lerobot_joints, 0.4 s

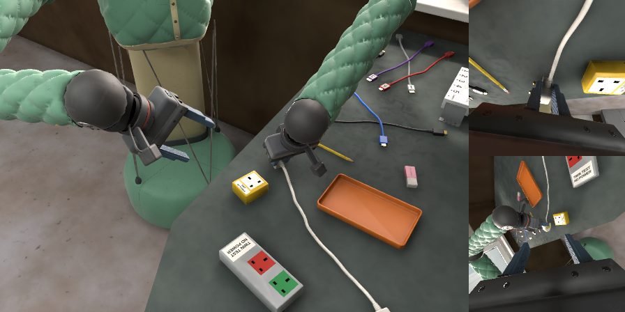R joints 81 28 -70 84 117 -79 34, 843 38 239, -24 66 -71, 24 -67 -71, 70. L joints 103 43 -120 97 120 -82 55, 726 240 35, -44 -9 -89, 19 -98 1, 20. Torso joints 585. Camera 1445 14 769, -71 11 -69, 18 98 -3
{"right_j1.pos": 81.5, "right_j2.pos": 28.2, "right_j3.pos": -70.1, "right_j4.pos": 83.9, "right_j5.pos": 117.2, "right_j6.pos": -78.5, "right_j7.pos": 34.1, "right_grip.pos": 64, "left_j1.pos": 103.2, "left_j2.pos": 43.5, "left_j3.pos": -120.0, "left_j4.pos": 97.3, "left_j5.pos": 120.4, "left_j6.pos": -81.8, "left_j7.pos": 54.7, "left_grip.pos": 18, "t1.pos": 585.3}

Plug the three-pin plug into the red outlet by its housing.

{"right_j1.pos": 80.9, "right_j2.pos": 27.7, "right_j3.pos": -70.4, "right_j4.pos": 84.2, "right_j5.pos": 116.5, "right_j6.pos": -77.6, "right_j7.pos": 34.5, "right_grip.pos": 64, "left_j1.pos": 105.4, "left_j2.pos": 44.4, "left_j3.pos": -117.9, "left_j4.pos": 97.2, "left_j5.pos": 123.9, "left_j6.pos": -82.3, "left_j7.pos": 53.7, "left_grip.pos": 0, "t1.pos": 584.2}
